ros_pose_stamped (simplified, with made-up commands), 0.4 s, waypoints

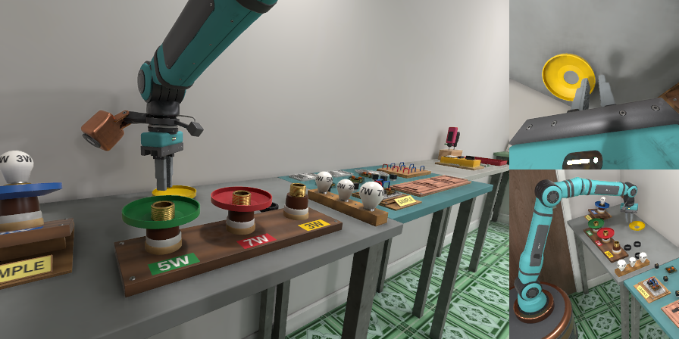R 827 125 810, 0 0 -100, -79 61 0, 18. Camera 226 237 978, 84 -50 -21, -50 -87 5
pose: {position: {x: 0.8266, y: 0.1248, z: 0.8097}, orientation: {x: 0.442, y: -0.897, z: 0.000, w: 0.001}}
gripper: {position: 0.0180}

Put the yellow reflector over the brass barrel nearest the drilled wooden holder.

pose: {position: {x: 0.8273, y: 0.1246, z: 0.7807}, orientation: {x: 0.442, y: -0.897, z: 0.000, w: 0.000}}
